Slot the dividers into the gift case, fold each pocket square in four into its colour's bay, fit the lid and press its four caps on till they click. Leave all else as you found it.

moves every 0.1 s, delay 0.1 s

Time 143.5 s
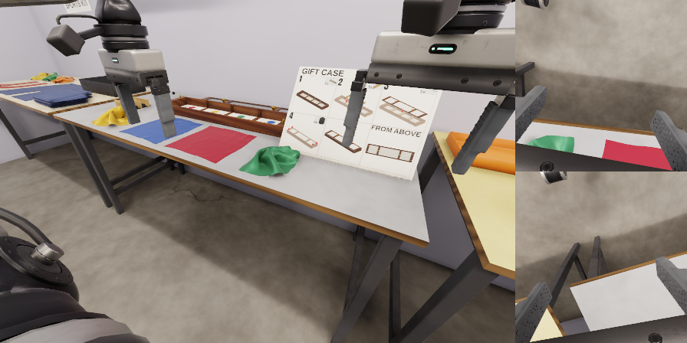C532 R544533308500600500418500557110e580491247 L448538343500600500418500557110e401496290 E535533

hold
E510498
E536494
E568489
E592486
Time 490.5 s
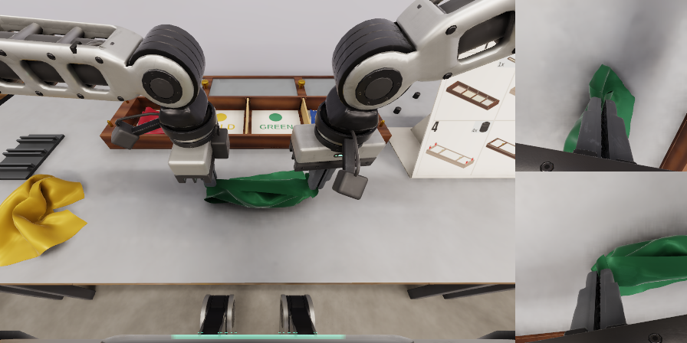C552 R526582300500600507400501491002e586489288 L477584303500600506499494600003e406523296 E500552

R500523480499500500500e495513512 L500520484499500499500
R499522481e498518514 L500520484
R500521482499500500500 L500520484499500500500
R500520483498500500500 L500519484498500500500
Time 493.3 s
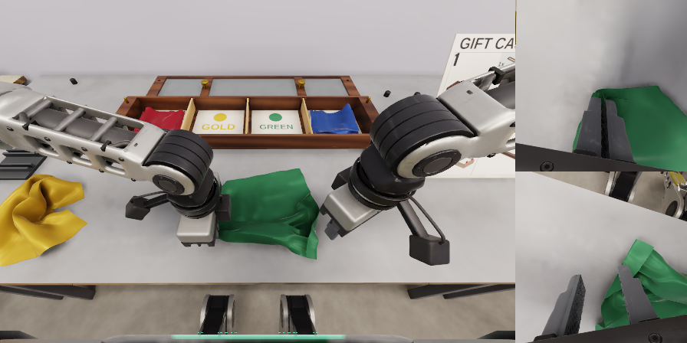C552 R537590285500600500414500449036e603505285 L478602288500600500499500600003e407534297 E500552

hold
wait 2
R497501508500492500500 L500500500500500500510
R494502517500484500500 L500500500500500500517
R493502520500482500500
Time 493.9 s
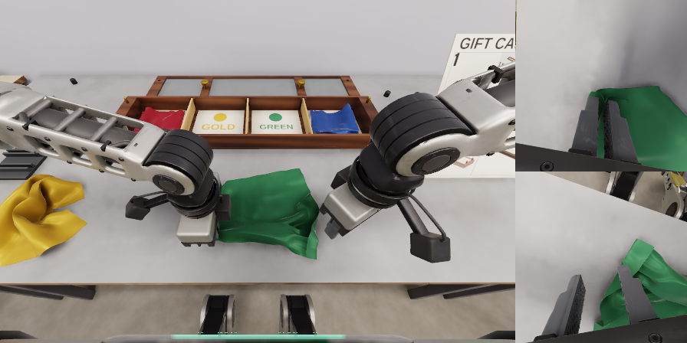C552 R536590288500600500418500442036e602506287 L478602288500600500499500600020e407534297 E500552

R494502519500482500500e492499506 L500500500500500500505
R494502519500482500500 L500497497
R494502520500482500500 L500495495500500500505
R494502520500482500500 L500494494
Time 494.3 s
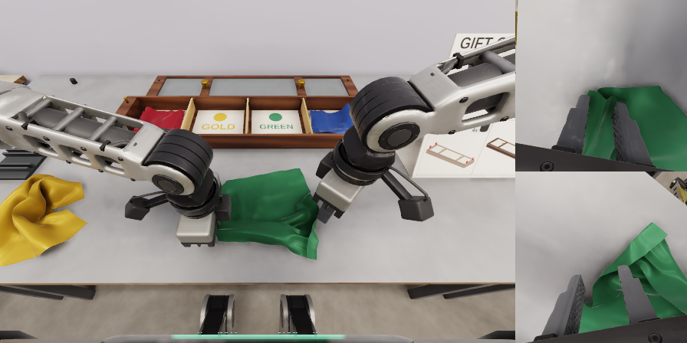C552 R533591296500600500437500422036e598506290 L478601287500600500499500600030e407533297 E500552

R493502519500482500500 L499493495500500500503
R493502519501482500500 L498485503
R494502520501482500500 L497478511499500500503
R494503519500482500500 L497477515
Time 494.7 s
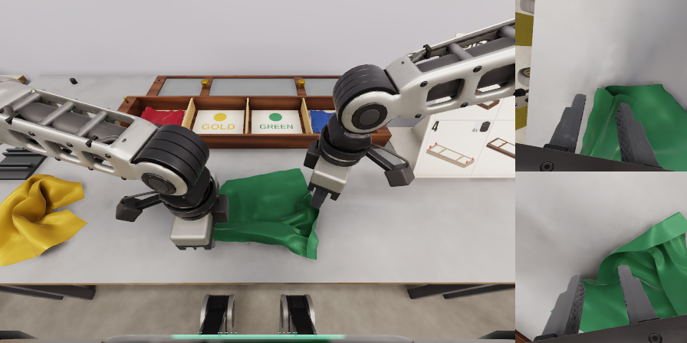C552 R530592305500600500461500408036e595508293 L477596287500600500499500600036e406530296 E500552

R494503519500482500500 L497480516
R493502519500482500500e490502507 L497484517
R493502519500482500500e489501507 L497488518501498500500
R494502519501482500500 L497493519
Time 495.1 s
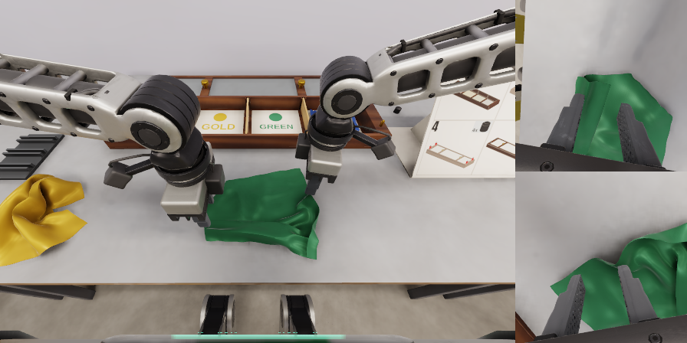C552 R527593314500600499488499401036e590510296 L476588294500600500499500600036e403526295 E500552

R494503518501482500500 L497496520500498500500
R495505516500482500500 L498498521500497500500
R495507514500483500500 L498498521
R497509510500489500500 L498498520500498500500
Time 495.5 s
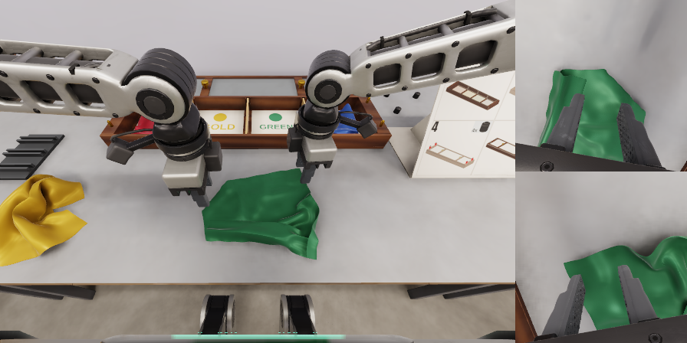C552 R525595321500600499515499401036e587513299 L474586303500600500495500600036e403525294 E500552

R498512507 L497498520500498500500
R499514504 L498499520500498501500
R499515502 L498499518500498501500
R500512501 L499499511
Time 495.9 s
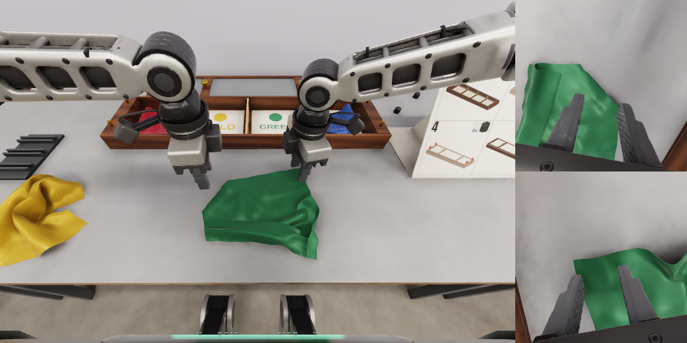C552 R524600324500600499522499402036e585517301 L473586312500600500492500600036e404526295 E500552

R500508500
R500506500 L500500500
R500505500e497499501
R500503500
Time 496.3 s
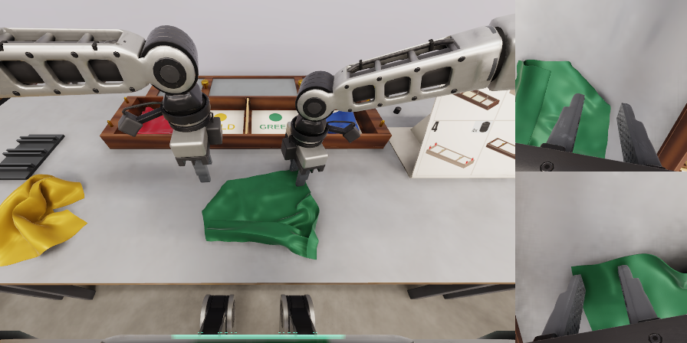C552 R524604324500600500522499402036e585518301 L473585314500600500491500600036e404526295 E500552

hold
hold
R500503500500500500493
hold
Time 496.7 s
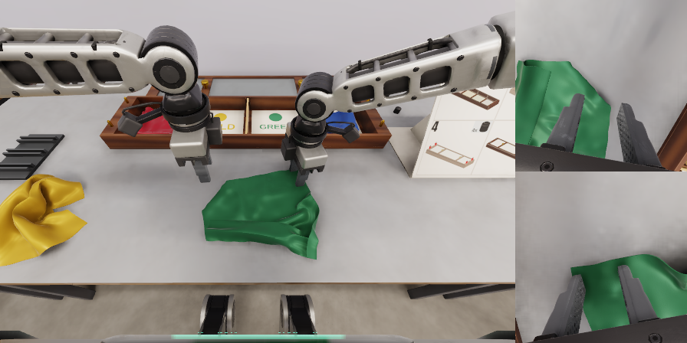C552 R524604324500600500522500402029e584517301 L473585314500600500491500600036e404525295 E500552

hold
hold
R500503499500500500494
hold
hold
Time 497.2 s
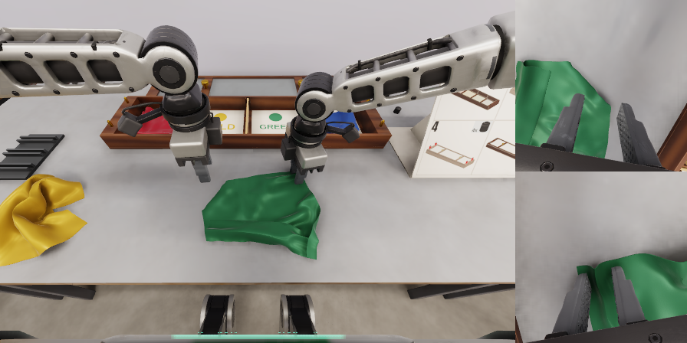C552 R524604324500600500522500402023e584517301 L473585314500600500491500600036e404525295 E500552

hold
R501503500500500500494
hold
hold
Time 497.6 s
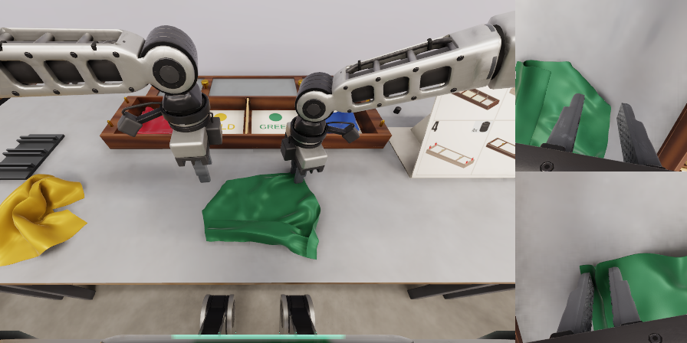C552 R524604324500600500522500402018e584517301 L473585314500600500491500600036e404525295 E500552

hold
R501503500499500500494
hold
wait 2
R501503499500500500496
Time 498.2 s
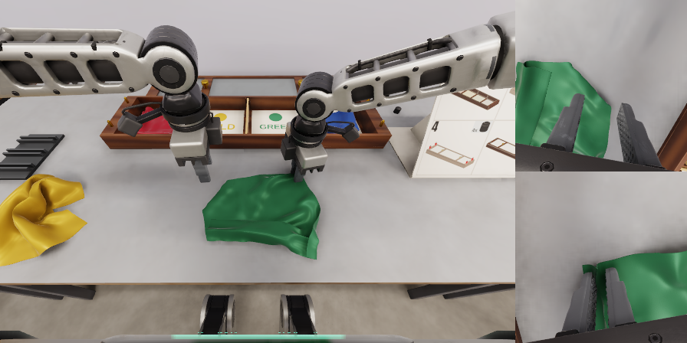C552 R524604324500600500522500402012e584518301 L473585314500600500491500600036e404525295 E500552

hold
hold
hold
R501503499500500500495
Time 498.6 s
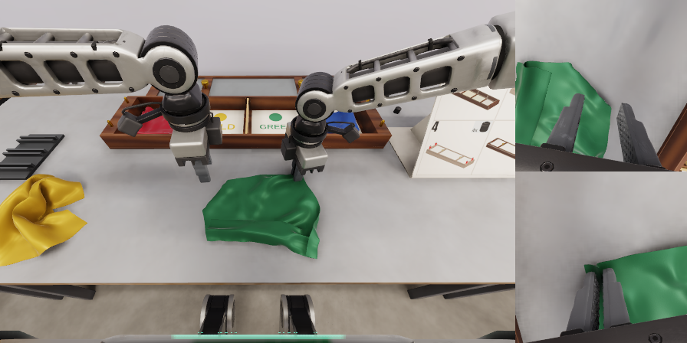C552 R524604324500600500522500402007e584518301 L473585314500600500491500600036e404525295 E500552

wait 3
R501502499
R501501499
R500500499
R500499499
hold
R500499500
hold
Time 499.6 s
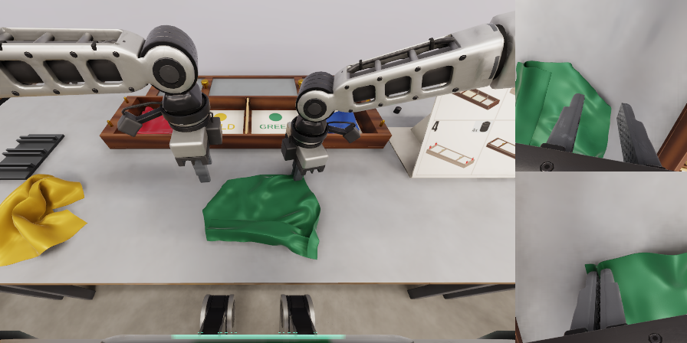C552 R524603324500600500522500402002e585517301 L473585314500600500491500600036e404525295 E500552

hold
hold
R505498502500501500500
R511497503500502500500
R513496503500503500500
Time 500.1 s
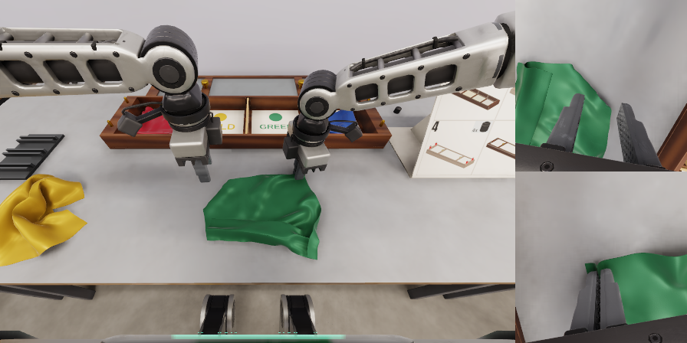C552 R526603324500600500520500402002e587517300 L473585314500600500491500600036e404525295 E500552

R512497503500503500500
R513498504500502500500
R514499504500502500500
R515499504500502500500
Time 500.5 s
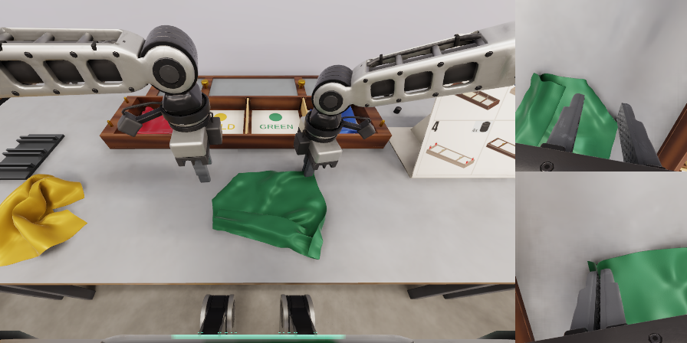C552 R532602326500600500517500401002e591517298 L473585314500600500491500600036e404525295 E500552

R515499504500502500500
R515499504500503500500
R515500504
R515500504500502499500e507497495
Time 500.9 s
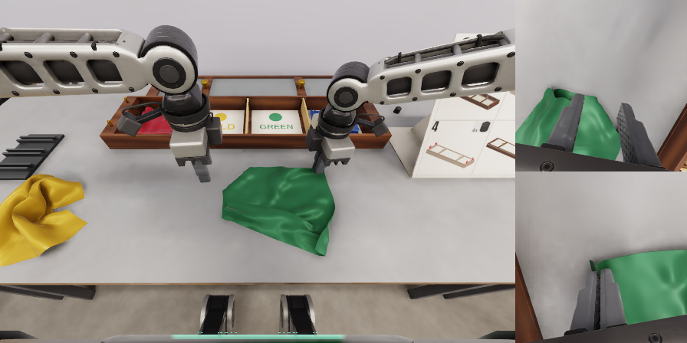C552 R538601328500600500513500401002e596517295 L473585314500600500491500600036e404525295 E500552

R514500504500503499500
R514499504500503500500
R514499504
R509500502500501500500
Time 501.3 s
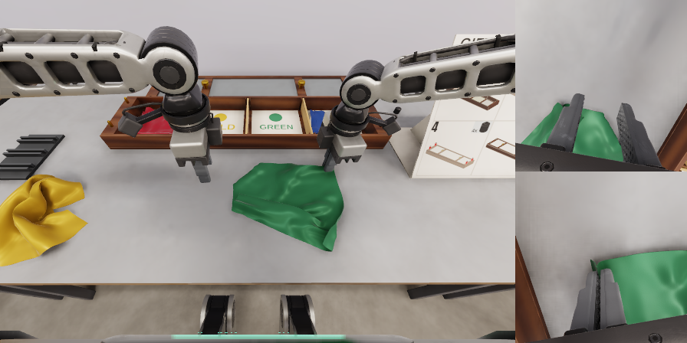C552 R545601330500600500510500400002e599517293 L473586314500600500491500600036e404526295 E500552

hold
R500500500
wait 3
R499500500
hold
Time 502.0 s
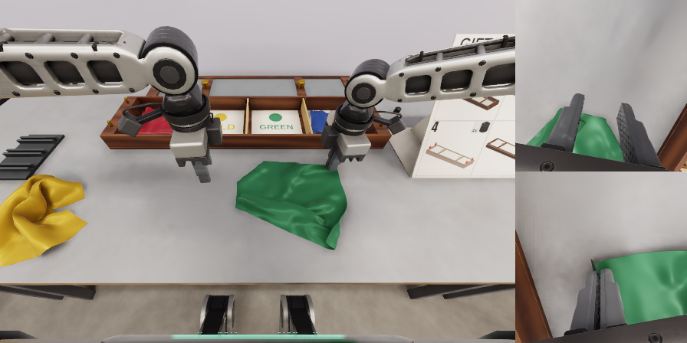C552 R545601330500600500509500400002e600517292 L473586314500600500491500600036e404526295 E500552

hold
hold
L512504506500501500500
L524508512500502500500
L529510515500503500500
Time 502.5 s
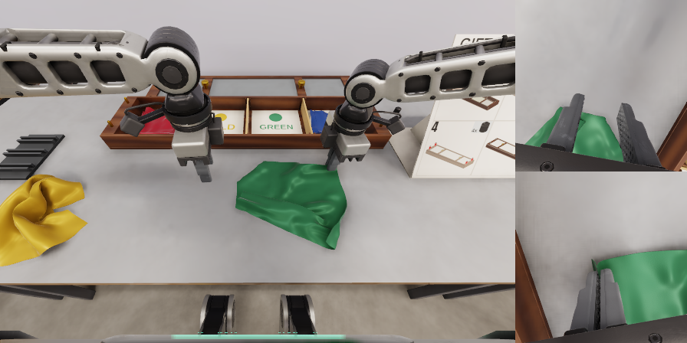C552 R545601330500600500509500400002e600517292 L477587316500600500492500600036e409527298 E500552

L528509514500503500500e527501513
L528509514501503500500
R500499500 L529508514501503499500
L528509513500503499500
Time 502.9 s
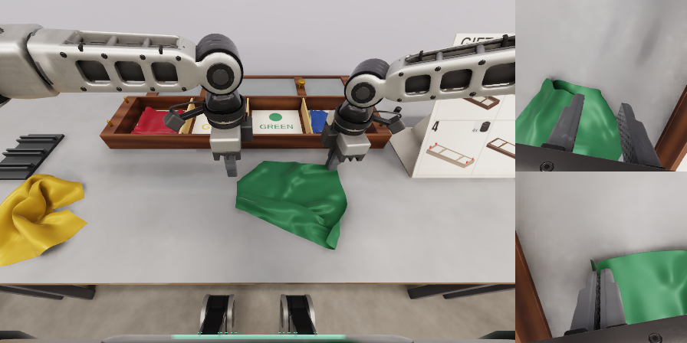C552 R545601330500600500509500400002e599517292 L489591322500600500497500600036e422528304 E500552

L526509513500503500500
L524510512500503500500
L522511511501503500500
L518512508
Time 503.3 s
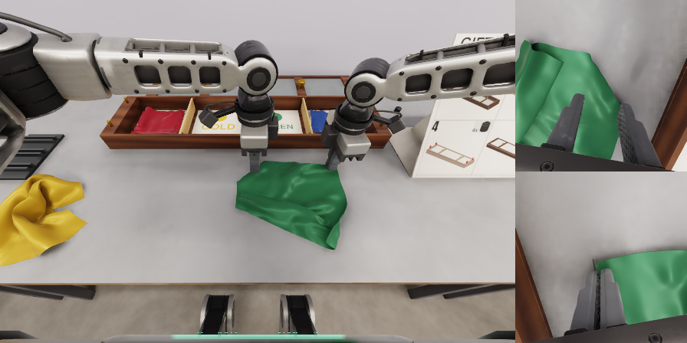C552 R545601330500600500509500400002e599517292 L500595328500600499501501600036e434531307 E500552

L514512506
L510513505500501499500
L508514503
L504511502
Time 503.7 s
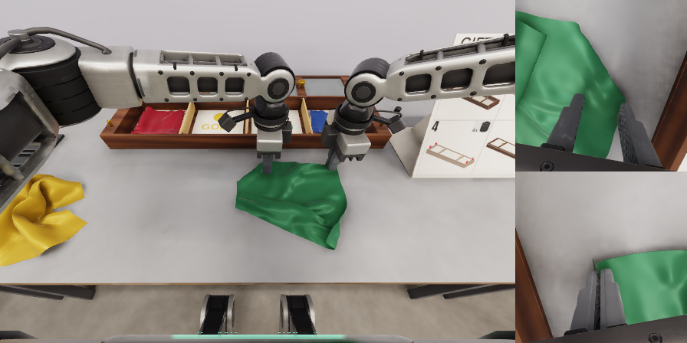C552 R545601330500600500509500400002e599517292 L506600330500600500503500600036e439535307 E500552

L502507500
L500505500
L500505500
hold
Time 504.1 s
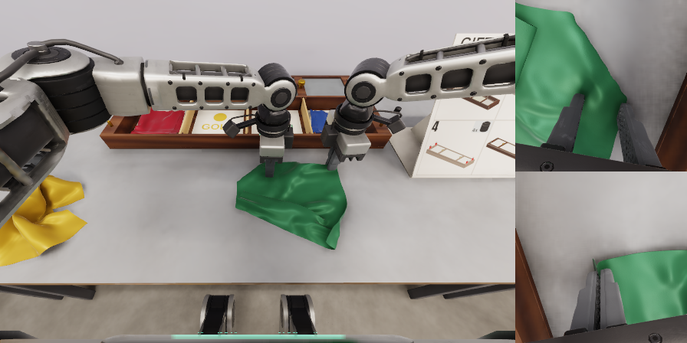C552 R545601330500600500509500400002e600517292 L507604330500600500503500600036e440536307 E500552

hold
L500503500500500500494
hold
hold
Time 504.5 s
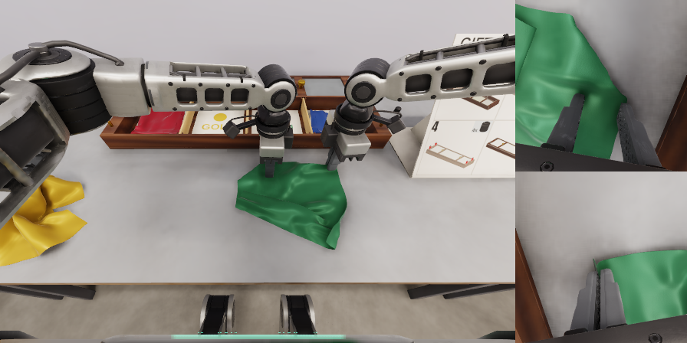C552 R545601330500600500509500400002e600517292 L507604331501600500503500600030e440537307 E500552

hold
L499503500500500501493
hold
hold
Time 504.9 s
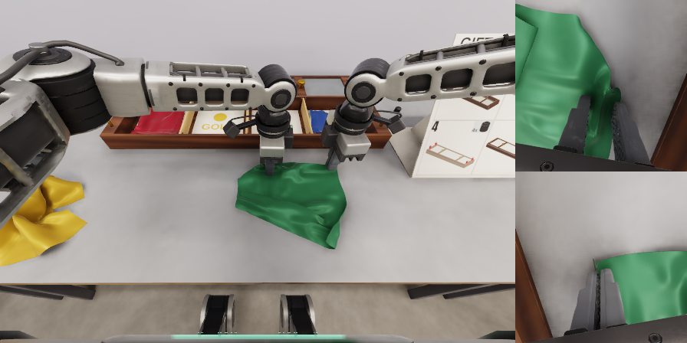C552 R545601330500600500509500400002e600517292 L507604331500600500503500600023e440536307 E500552

L499503500500500500494
hold
hold
L499503499499500500494
